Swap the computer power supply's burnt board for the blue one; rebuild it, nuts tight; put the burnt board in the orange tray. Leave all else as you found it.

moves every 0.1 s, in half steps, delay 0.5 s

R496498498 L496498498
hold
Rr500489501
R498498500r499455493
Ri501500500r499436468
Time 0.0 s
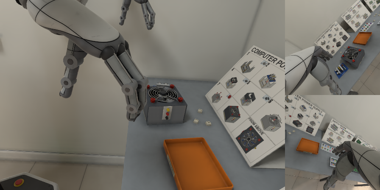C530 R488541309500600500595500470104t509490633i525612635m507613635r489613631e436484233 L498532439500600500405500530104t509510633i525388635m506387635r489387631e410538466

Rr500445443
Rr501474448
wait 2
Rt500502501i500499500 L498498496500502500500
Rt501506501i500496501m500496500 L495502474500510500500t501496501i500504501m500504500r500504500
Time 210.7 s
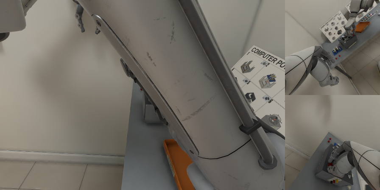C530 R516585387502600504498496600010t516536634i525562635m506562634r489543565e533546275 L448544456500600500401500510049t513482634i525416635m506416635r489416631e357542432

R500496500498388504500t500508498r500501499
R498496500498386502500t499508498i499494498r499502499
R498498500498386502500t499508498
R498498500496386500500t499508498
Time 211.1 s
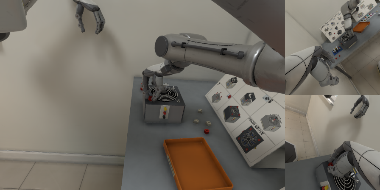C530 R516585387499600503427497568010t516537634i525563635m506562634r489544562e560516287 L448544456500600500401500510049t513482634i525416635m506416635r489416631e357542432

R498498500496386500500t499508498
R498498498498386498500t499509497m500496499e465488613
R498498498498388498500t499509497
R498498498498406498500t499509497i500496498
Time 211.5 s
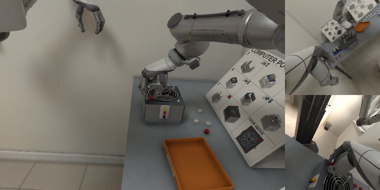C530 R516585387496600501400496495010t516537633i525563635m506563634r489546560e564506309 L448544456500600500401500510049t513482634i525416635m506416635r489416631e356542432

R498498498498430498500t499509497
R498500496498460498500t499509498
Rt499509497i499497499
Rt499509498
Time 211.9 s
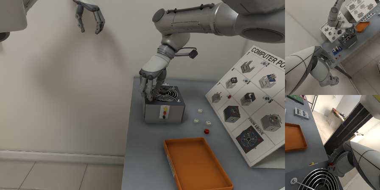C530 R516585387496600498435496424010t516537634i525562635m506562634r488547560e559505331 L447544456500600500401500510049t513482634i525416635m506416635r489416631e356542432

Rt499510497
R498498498500502500500t499507498i500498500m500498499
R498496498500516500500t500502499i500499500m500499500
R500494496500534500500t500499500i500500499m500501500
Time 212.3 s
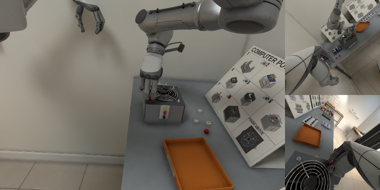C530 R516584387498600496472496404009t516536634i526561634m506562634r488547560e554504342 L447544456500600500401500510049t513482634i525416635m506416635r489416631e356542432

R500496496500564500500i500500499
R500496496500592500500t500499500i500502500m500501500e529504437
R500498496500608500500t500499500m500502500
R502498496502610502500t500497500i500504501m500504500
R502500496502610502500i500505500m500506500r500499502e528508393
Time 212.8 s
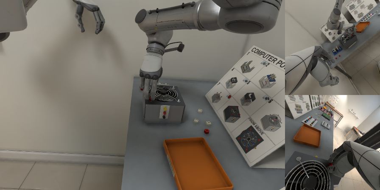C530 R516584387498600496468495405010t516536634i526562635m507562634r488547560e554504342 L447544456500600500401500510049t513482634i525416635m506416635r489416631e356542432

R502498496502610502500r500498504
R502498496502610500500i500504500m500503501r501497507
R502500496504612500500t500499500m500502501r501498507
R500500496504612500500i500502501r500499506
